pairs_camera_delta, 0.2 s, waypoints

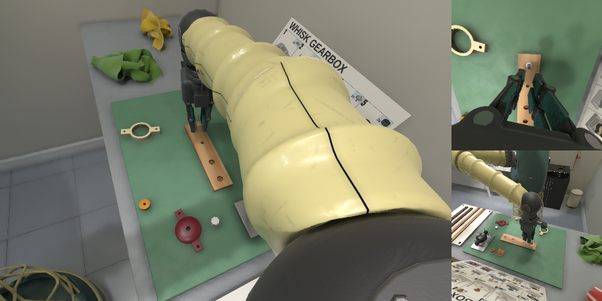R -74 -79 614, -12 59 80, 97 -8 21, 18. Base. Camera 1361, 12 -59 -80

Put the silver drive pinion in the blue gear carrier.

position x=-4 y=+0 z=+7 rotation rx=+0.3 ry=+0.1 rz=+0.1 | base forward=+0 left=+0 turn_left=+0.0
